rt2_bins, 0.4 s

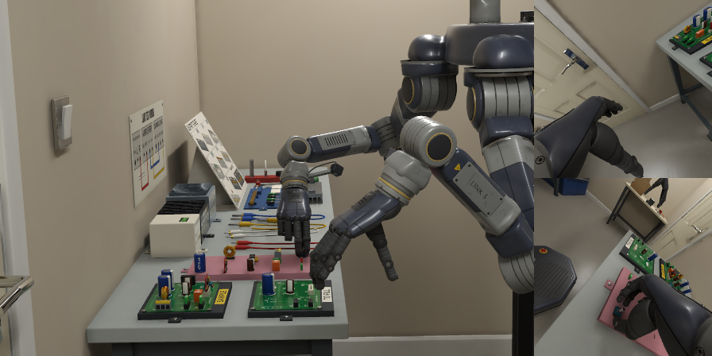R 377 -237 834, 0 0 -100, 17 99 0, 25, tips 14 27 124, 24 67 125, 6 67 125, -10 40 66, -21 39 60. L 402 430 956, 0 0 -100, -100 0 0, 96, tips 15 12 123, 21 -106 124, 4 -106 125, -13 -107 122, -28 -104 102. Base. Camera 692 1740 1339, -12 -98 -17, -99 13 -3

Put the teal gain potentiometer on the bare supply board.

0 128 128 124 128 128 128 188 128 128 128 128 128 128 128 128 128 128 128 128 128 128 128 128 128 128 128 128 128 0 128 128 128 128 128 128 128 128 128 128 128 128 128 128 128 128 128 128
